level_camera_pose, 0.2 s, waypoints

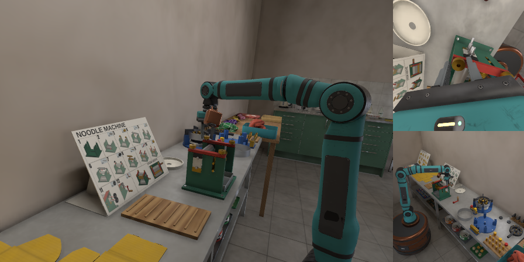R 73 258 1087, 0 100 0, 99 0 17, 37. Base. Camera 455, 2 21 98, 100 -8 0
R518564522500600500599500517037 B500500500

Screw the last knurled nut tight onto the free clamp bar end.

R518564522500600500591500541020
